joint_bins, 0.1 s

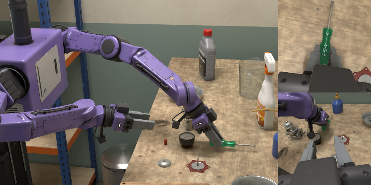R joints 121 74 46 139 -5 39 -100, 516 -153 159, 84 45 -31, 47 -88 0, 42. L joints 98 -19 30 31 -42 -52 62, 733 -31 32, 56 0 -83, 0 -100 0, 22. Torso joints 764. Camera 789 -1416 878, -21 88 -43, 98 21 -4

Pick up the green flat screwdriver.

128 127 128 127 128 128 128 115 139 132 131 138 134 125 132 0 128
